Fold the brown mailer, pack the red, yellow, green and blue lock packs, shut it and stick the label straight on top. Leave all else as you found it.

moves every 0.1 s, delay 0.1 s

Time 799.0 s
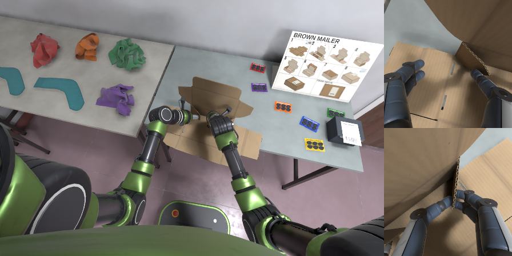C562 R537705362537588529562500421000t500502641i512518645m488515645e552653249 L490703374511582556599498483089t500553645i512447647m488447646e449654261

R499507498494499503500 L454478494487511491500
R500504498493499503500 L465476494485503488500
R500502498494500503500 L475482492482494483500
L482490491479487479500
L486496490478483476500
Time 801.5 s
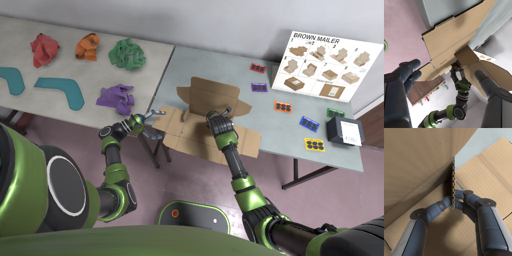C562 R537704361537588529562500421000t500502641i512517646m488515645e553653249 L462705360588545516521433571119t500569646i512432647m488433647e441653270

L519499496t500504500
L517477495m500497500
R501514496 L514462495t500501500i500499500
L518455494
L525458491
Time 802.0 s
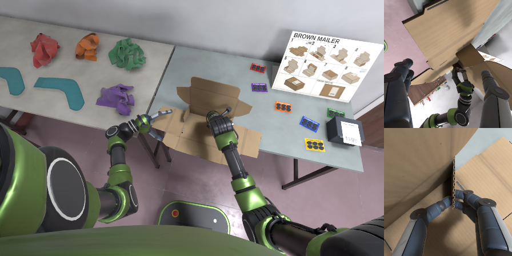C562 R537704362537588529562500421000t500502641i512517646m488515645e553653249 L468702359587546515523433571126t500575646i512426646m488425646e444654265

L535467488
L542477486
L546490485m500502500
L546501485
L541512487
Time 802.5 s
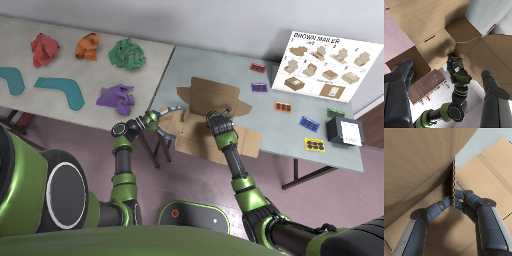C562 R537704362537588529562500421000t500502641i512517646m488515645e553653249 L483689355587547515524433571126t500575646i512426647m488425646e448654252

L534519489m500501501
L521517493
L507508498
L483494505501499499500m500499500
L462486511502500499500m500499500
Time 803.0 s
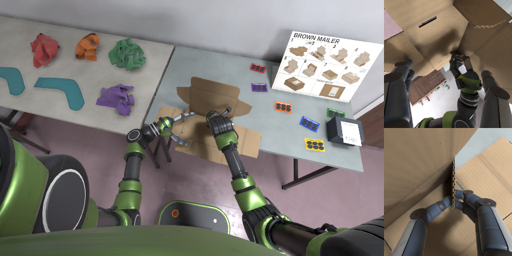C562 R537704362537588529562500421000t500502641i512517646m488515645e553653249 L495694350587546515523433571126t500575646i512426647m488427647e448654248

L448494513503500499500
L447511511503500499500
L462536504503500499500
L482550498504500499500
L505546492
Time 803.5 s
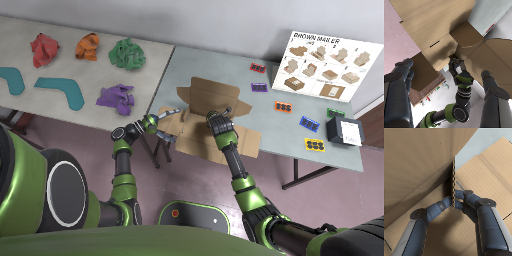C562 R537704362537588529562500421000t500502641i512517646m488515645e553653249 L477696354588544517522430568126t500575646i512426647m488425647e448654255

L520530490502499501500
L523508489
L519491489
L511475492500500500500
L507466495500501499500
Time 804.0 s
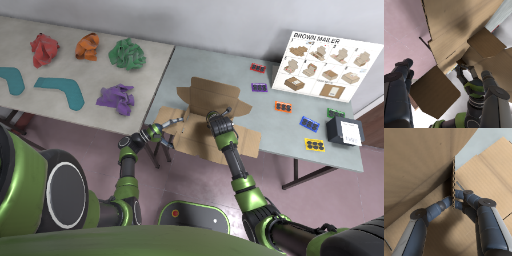C562 R537704361537588529562500421000t500502641i512517646m488515645e553653249 L482706350588544519521428566126t500575646i512426647m488425647e448654254

L508461500m500501500
L511460506
L514464514m500506502
L514469521m500509503
L510480518m500511504
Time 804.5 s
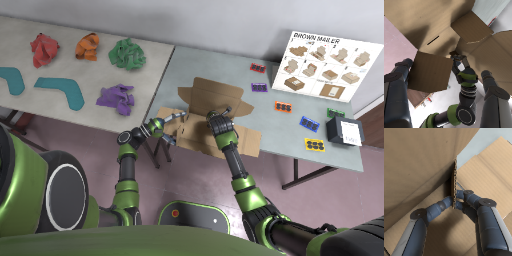C562 R537704362537588529562501421000t500502641i512517646m488515645e553653249 L486691351588543519522427565126t500575646i512424646m488419643e449654248

L505489510i500506503m500512505
L496496495i500510504m500511504
L487498482i500512505m500512504
L475498472i500511504m500508503
L467497471i500509503m500499500
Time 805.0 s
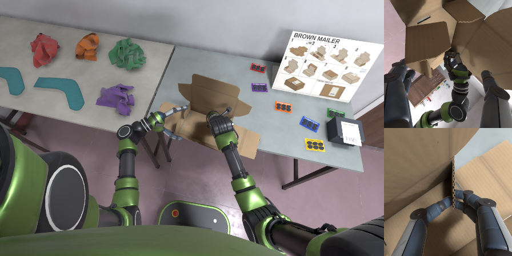C562 R537704361536588529562500421000t500502641i512517646m488515645e553653249 L487686352588543518522428566126t500575646i512423645m488430647e449654248

L473497479i500507503m500495499
Li500500501m500494498
Li500496499
Li500495498
hold
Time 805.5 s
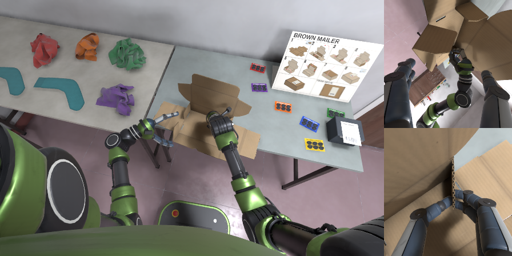C562 R537704362536588529562500421000t500502641i512517646m488516645e553653249 L478685344588543519521428566126t500575646i512429648m488427647e452653243

hold
L488501517508503511500t500492500i500508500m500509500
L476501533517506522500t500488500i500512500m500512500
L467500546523507531500t500489500i500511500m500512500
L465501548525508533500t500490499i500510499m500511499
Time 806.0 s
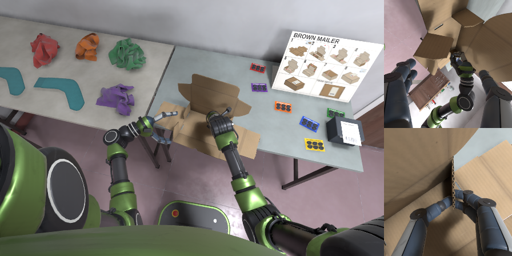C562 R536704362536588529562500421000t500502641i512517646m488516645e552653250 L474685349584550520531425559117t500568646i512434647m488434647e450654248

L467501546525508534500t500489500i500510500m500511500
L471501541526509533500t500489500i500511500m500512500
L483501525526510532500t500488500i500511500m500513500
L497501506527511531500t500489500i500511500m500512500
L515502481528512530500t500489500i500511500m500505500
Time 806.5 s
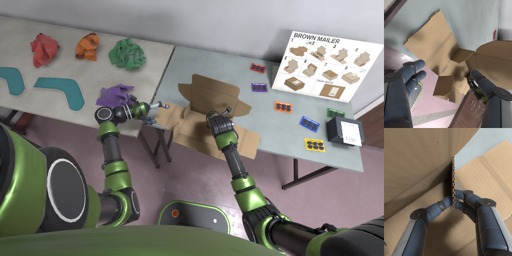C562 R537704361537588529562500421000t500502641i512517646m488515645e553653249 L460687367556575536572435525083t500551646i512450647m488452647e445654262

L529502462528513529500t500496500i500505500m500505500
L539502450528514529500t500495500i500505500m500504500
L542502446528515528500t500498500i500501500m500503500
L542503445528516528500t500494499i500504499m500504500
L539503448527515526500t500499500i500501500m500501500
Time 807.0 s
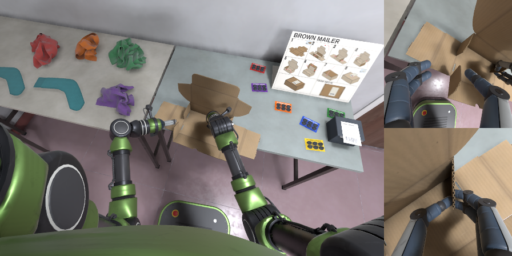C562 R536704362537588529562500421000t500502641i512517646m488516645e552653249 L471688353531574559595471487064t500541646i512460647m488461647e450653238

L527502464519511518500t500495500i500504500m500504500
L513500481510506509500t500501500i500501500m500499500
Lm500499500
Li500499500m500499500
hold
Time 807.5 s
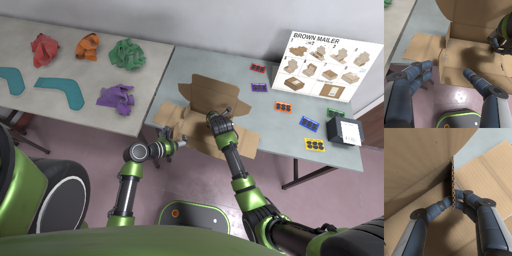C562 R537704362536588529562500422000t500502641i512517646m488516645e553653250 L481688340523564573595501470059t500538645i512463647m488462647e445647219

hold
hold
L501501501
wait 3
L503513519507502498500
L505525538514504495500
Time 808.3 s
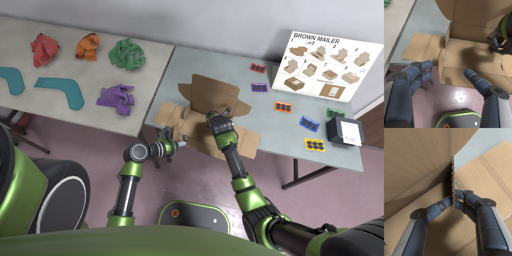C562 R536704362536588529562500421000t500502641i512517646m488516645e553653249 L482688340523564573595500470060t500539645i512462647m488462647e445647219

L506535552518505493500
L506535554519505493500
L507530546515504495500
L508522537
L509512529501501500500
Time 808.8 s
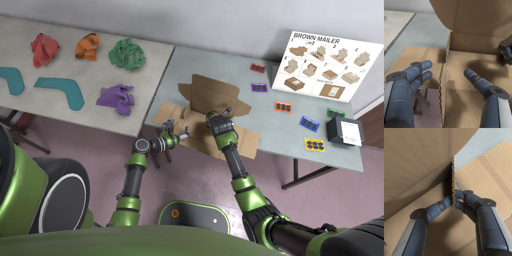C562 R536704361536588529562500421000t500502641i512517646m488516645e553653249 L484700358533543584593500463060t500539645i512462647m488462647e447652235

L510504524496500502500
L511501522492500503500
L511500522491500504500
L511503523491500504500
L511506523491500504500
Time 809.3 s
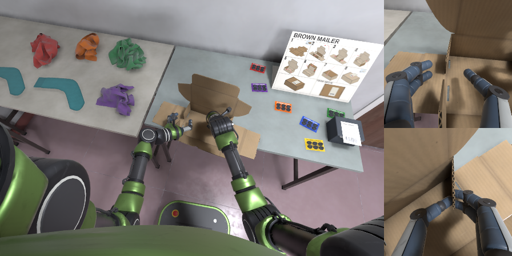C562 R537705362537588529562500421000t500502641i512517646m488516645e553653250 L488702369533548581593500463060t500539645i512462647m488462647e447654248

L510509522491500503500
L510511521492500503500
L508513519493500503500
L508513516494500502500
L505511511
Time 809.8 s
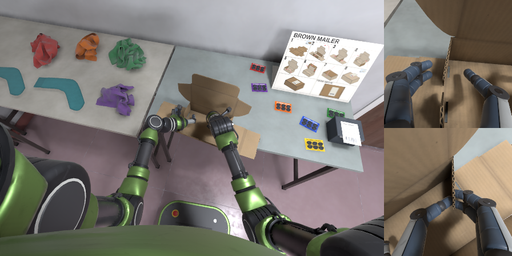C562 R536705362536588529562500422000t500502641i512517646m488516645e553653250 L492705378530560574593500463060t500539645i512462647m488462647e448654260

L503508505499500500500
hold
L500504499
hold
hold
Lt500495500i500505500m500505500
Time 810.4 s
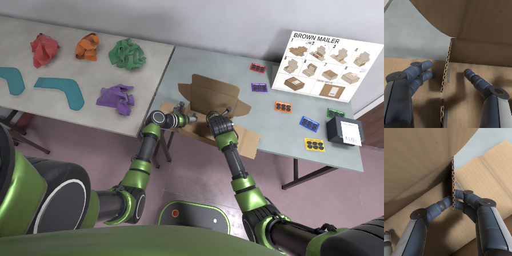C562 R536704362536588529562500421000t500502641i512517646m488516645e552653249 L493707381529564571593500462060t500539645i512462647m488462647e449654264

hold
Lt500495500i500505500m500505500
Lt500495500i500505500m500505500
Lt500495500i500505500m500505500
Lt500495500i500505500m500505500
